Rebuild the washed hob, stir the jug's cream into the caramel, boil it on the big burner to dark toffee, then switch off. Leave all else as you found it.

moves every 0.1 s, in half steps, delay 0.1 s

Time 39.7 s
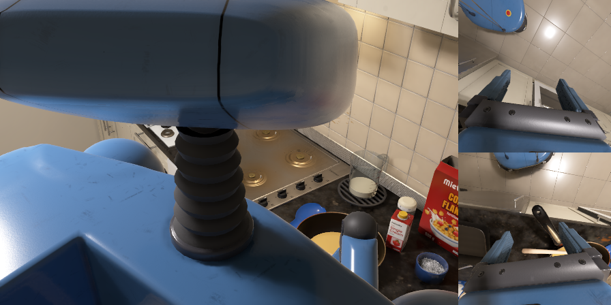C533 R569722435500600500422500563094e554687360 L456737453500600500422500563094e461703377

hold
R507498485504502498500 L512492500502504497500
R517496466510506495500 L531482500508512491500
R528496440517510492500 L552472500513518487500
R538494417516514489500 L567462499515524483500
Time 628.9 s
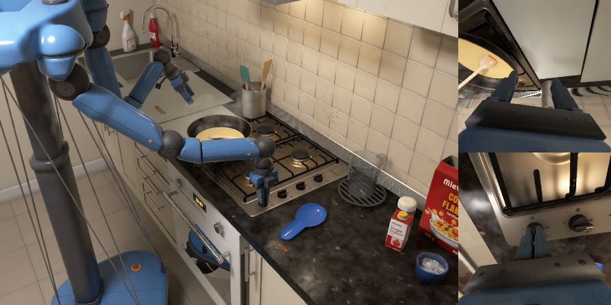C533 R527756572500600500585500553009e448687563 L455721713550587502496500600070e378717667

hold
hold
hold
hold
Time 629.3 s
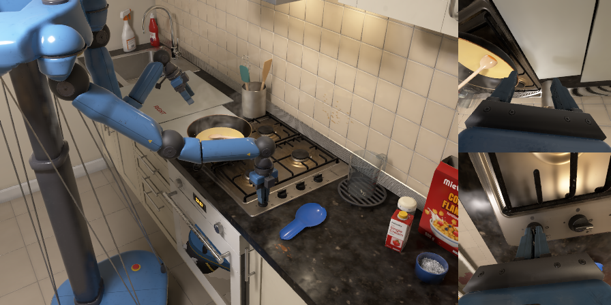C533 R527756572500600500585500553009e448687563 L455721713550587502496500600070e378717667

hold
hold
hold
hold
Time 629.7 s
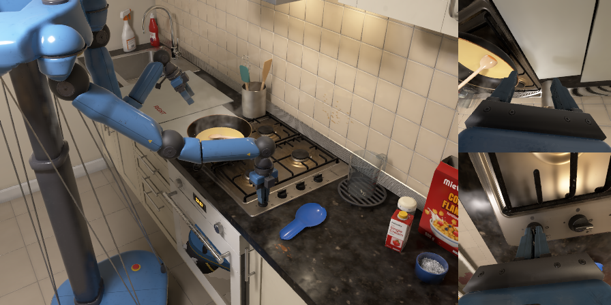C533 R527756572500600500585500553009e448687563 L455721713550587502496500600070e378717667

hold
hold
hold
hold
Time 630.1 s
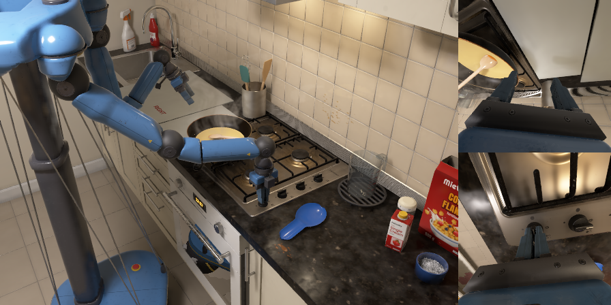C533 R527756572500600500585500553009e448687563 L455721713550587502496500600070e378717667

hold
hold
hold
hold
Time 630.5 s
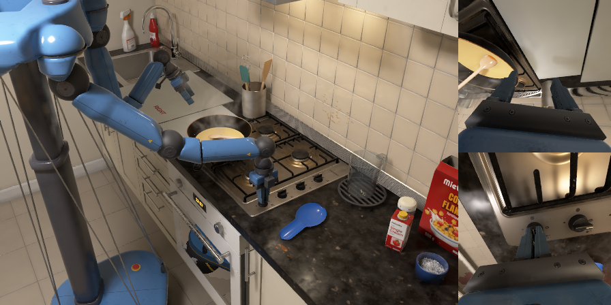C533 R527756572500600500585500553009e448687563 L455721713550587502496500600070e378717667

hold
hold
hold
hold
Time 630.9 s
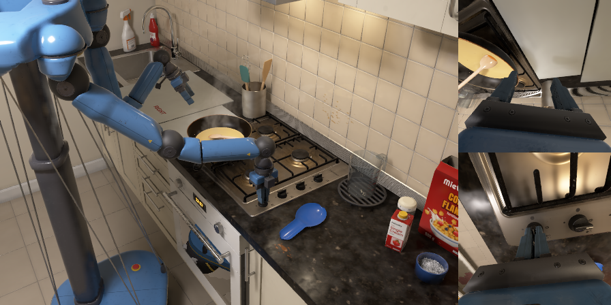C533 R527756572500600500585500553009e448687563 L455721713550587502496500600070e378717667

hold
hold
hold
hold
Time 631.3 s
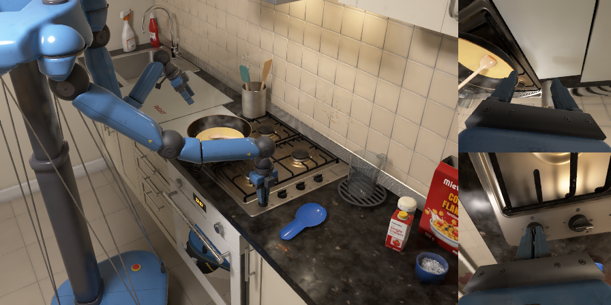C533 R527756572500600500585500553009e448687563 L455721713550587502496500600070e378717667

hold
hold
hold
hold
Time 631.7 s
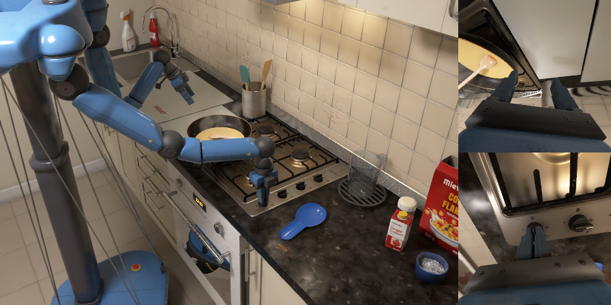C533 R527756572500600500585500553009e448687563 L455721713550587502496500600070e378717667

hold
hold
hold
hold
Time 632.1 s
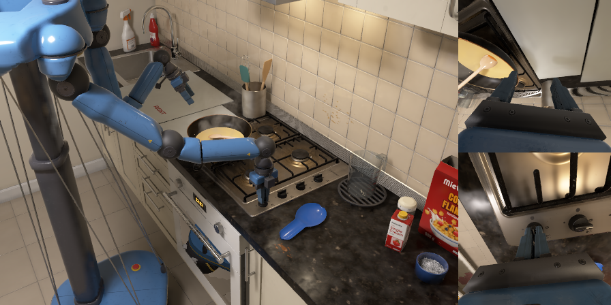C533 R527756572500600500585500553009e448687563 L455721713550587502496500600070e378717667

hold
hold
hold
hold
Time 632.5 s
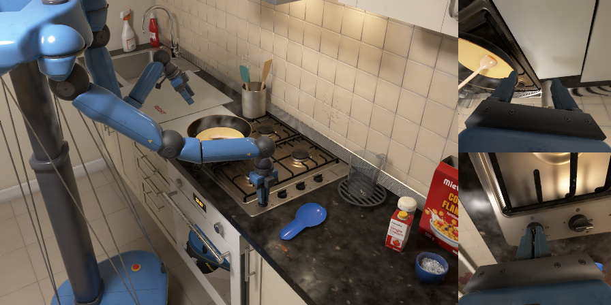C533 R527756572500600500585500553009e448687563 L455721713550587502496500600070e378717667

hold
hold
hold
hold
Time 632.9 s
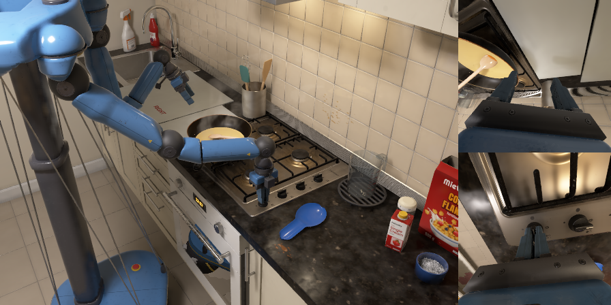C533 R527756572500600500585500553009e448687563 L455721713550587502496500600070e378717667

hold
hold
hold
hold
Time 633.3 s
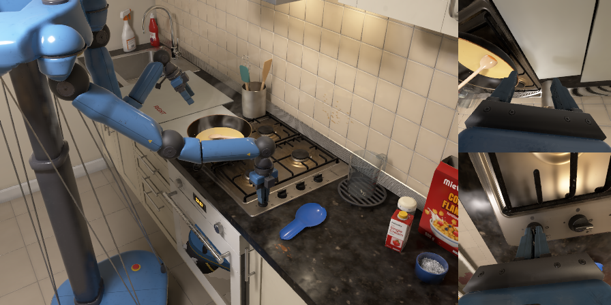C533 R527756572500600500585500553009e448687563 L455721713550587502496500600070e378717667

hold
hold
hold
hold
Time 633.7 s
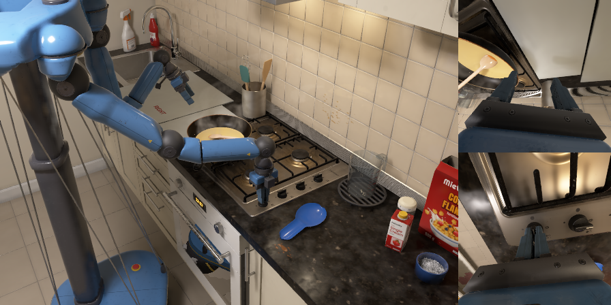C533 R527756572500600500585500553009e448687563 L455721713550587502496500600070e378717667

hold
hold
hold
hold
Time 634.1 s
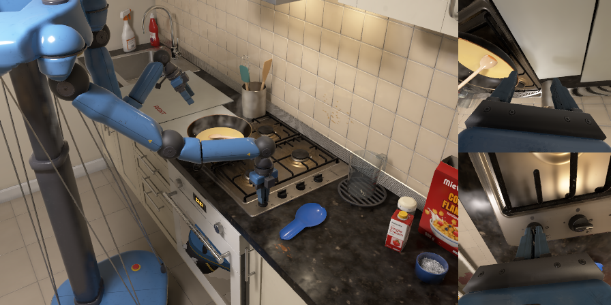C533 R527756572500600500585500553009e448687563 L455721713550587502496500600070e378717667

hold
hold
hold
hold
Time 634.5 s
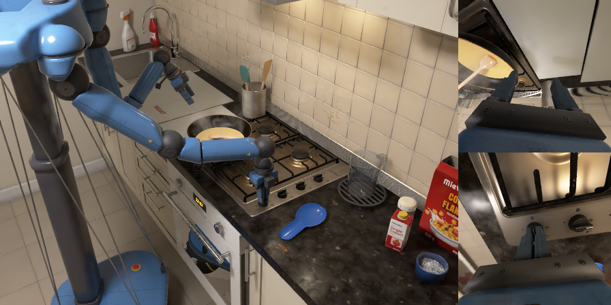C533 R527756572500600500585500553009e448687563 L455721713550587502496500600070e378717667

hold
hold
hold
hold
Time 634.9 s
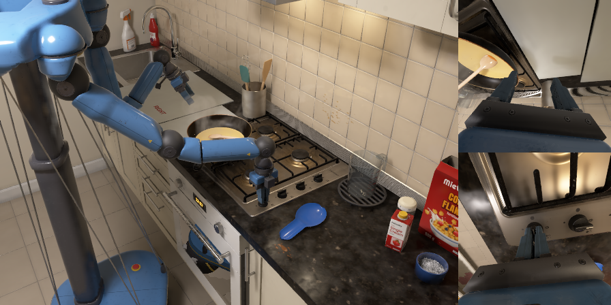C533 R527756572500600500585500553009e448687563 L455721713550587502496500600070e378717667

hold
hold
hold
hold
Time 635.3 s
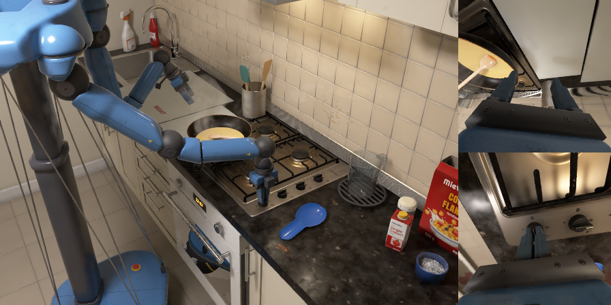C533 R527756572500600500585500553009e448687563 L455721713550587502496500600070e378717667

hold
hold
hold
hold
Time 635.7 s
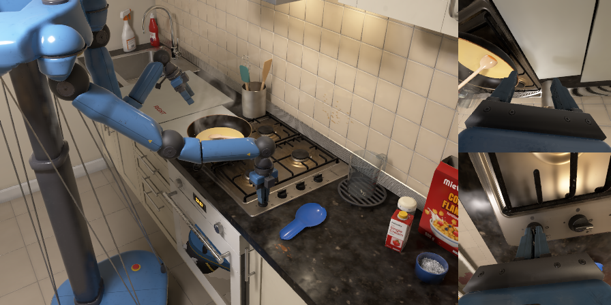C533 R527756572500600500585500553009e448687563 L455721713550587502496500600070e378717667

hold
hold
hold
hold
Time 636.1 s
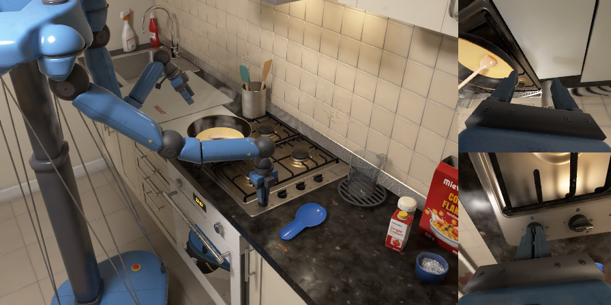C533 R527756572500600500585500553009e448687563 L455721713550587502496500600070e378717667

hold
hold
hold
hold
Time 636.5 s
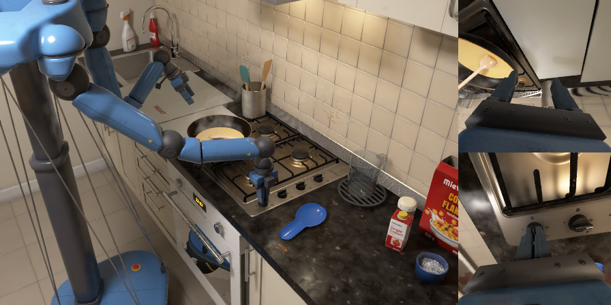C533 R527756572500600500585500553009e448687563 L455721713550587502496500600070e378717667

hold
hold
hold
hold
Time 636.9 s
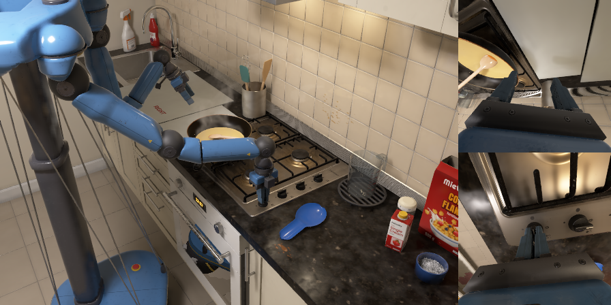C533 R527756572500600500585500553009e448687563 L455721713550587502496500600070e378717667

hold
hold
hold
hold
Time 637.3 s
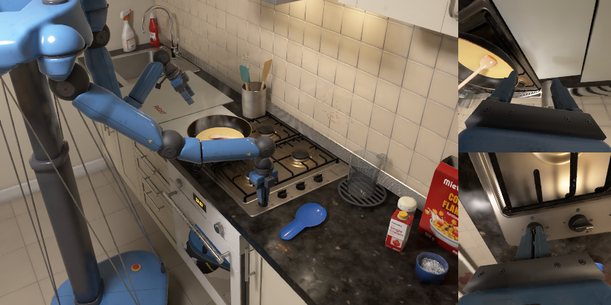C533 R527756572500600500585500553009e448687563 L455721713550587502496500600070e378717667

hold
hold
hold
hold
